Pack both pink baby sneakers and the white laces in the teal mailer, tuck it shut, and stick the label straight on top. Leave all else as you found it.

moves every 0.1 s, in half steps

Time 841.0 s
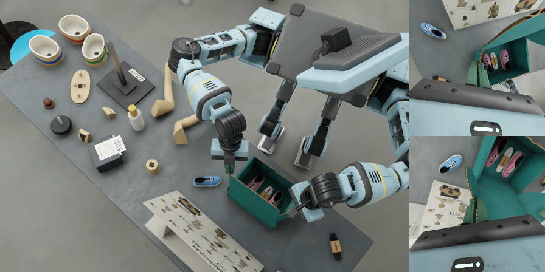C565 R514811362499596471599496485004e478769445 L557810329471595491459496591002e645779353

R528506500506576499500 L493502525502424491504
R521506496500558500500 L493504518501442496500
R508506496500528500500 L494502511501474498500
L499502502502494501500
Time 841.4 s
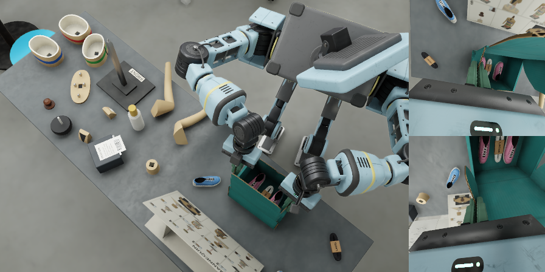C565 R519811362488596475585497447004e483767439 L556810333480596481426498567003e642775354

hold
hold
R500500500500500500500 L500500500500500500500
hold
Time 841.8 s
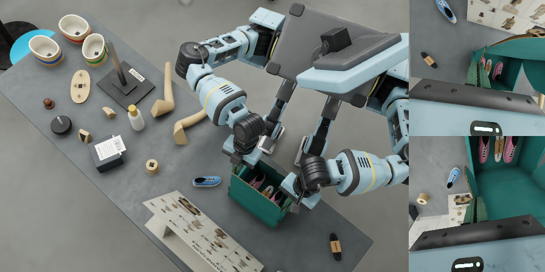C565 R519811362487596475584497446004e483767439 L556810333479596481426497567003e643775354

hold
hold
hold
R511506499494530501500e506510487 L494504511499468504500
R522510498488556503500e517506475 L490506522495442509500
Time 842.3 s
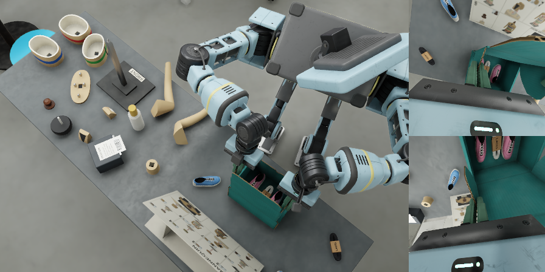C565 R520811361483595474576496435004e483767438 L556811334480595476417496555004e642774354

R525516504481544508500e514496486 L497512526488454516500
R520522513476522514500e502496501 L508518525479478519500
R520530523468508523500e490514502 L518526525470492525500
R522538527461502530500e491518498 L522534527462498528500
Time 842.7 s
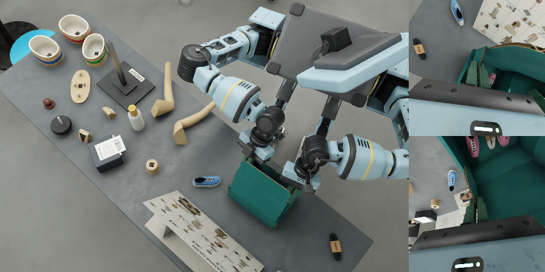C565 R525815366464584458566491425004e485767437 L558814340470584454410491542004e649773354

R523546526458500530500 L522542527459500532500
R521548525458500530500 L518546525459502532500
R517548521462498528500 L515546520461502530500
R513544516466496527500 L513542516464504525500
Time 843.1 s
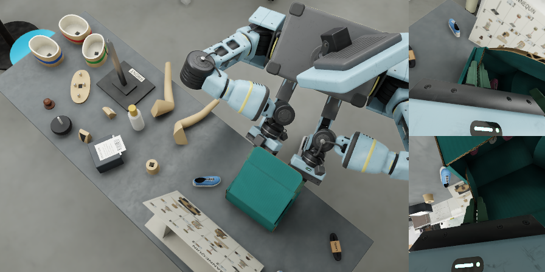C565 R529824371448556436570485430004e487770433 L562823346452556432414484548003e658780352

R510534510474498520500e532506467 L508532512473504517500
R508520509483498509536e525492482 L505518507484502513537
R510496513497500498500 L507494511499500504500
R512474520510500488495 L515470517514500496540
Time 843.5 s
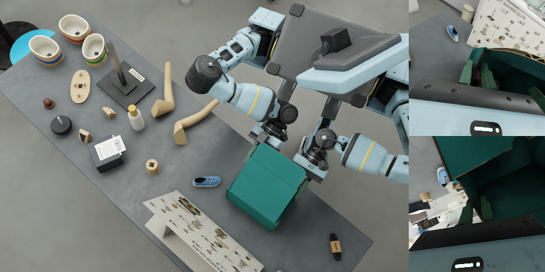C565 R531825373445548431571482432020e492769428 L564825348448547429415482550028e659785350

R516452531516500477500 L526448526529500493540
R519444541520498465500 L538436526542502495540e563448520
R513454544516496454500 L546440513550506504532
R503474541510496449500e424536570 L545452498556508517500
